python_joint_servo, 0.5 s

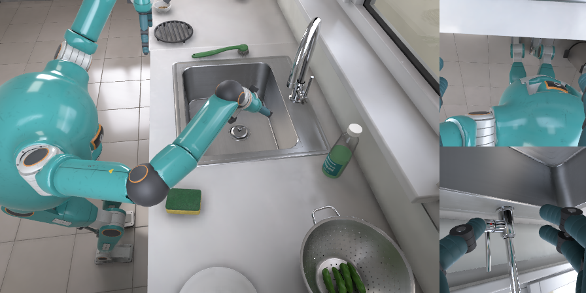R joints 134 60 -81 81 -79 52 106, 703 -44 1025, 52 50 -69, -62 78 10, 52, tips 0 -35 146, 12 34 146, -12 34 147. L joints 170 67 -86 91 -39 116 -19, 367 145 1173, -7 0 -100, 0 -100 0, 126, tips 0 75 145, 12 -74 147, -12 -74 147. Torso joints 325. Camera 466 -723 1703, 10 61 -79, 99 -13 3
right.servo_j([2.338, 1.055, -1.419, 1.405, -1.372, 0.909, 1.855])
right.gripper.move(0.052)
right.move_thumb(0.000, -0.035, 0.146)
right.move_index(0.012, 0.034, 0.146)
right.move_middle(-0.012, 0.034, 0.147)
left.servo_j([2.964, 1.175, -1.497, 1.597, -0.682, 2.024, -0.330])
left.gripper.move(0.126)
left.move_thumb(0.000, 0.075, 0.145)
left.move_index(0.012, -0.074, 0.147)
left.move_middle(-0.012, -0.074, 0.147)
torso.move(0.325)

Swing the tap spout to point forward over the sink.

right.servo_j([2.269, 1.158, -1.180, 1.236, -1.140, 0.910, 1.366])
right.move_thumb(0.000, -0.036, 0.146)
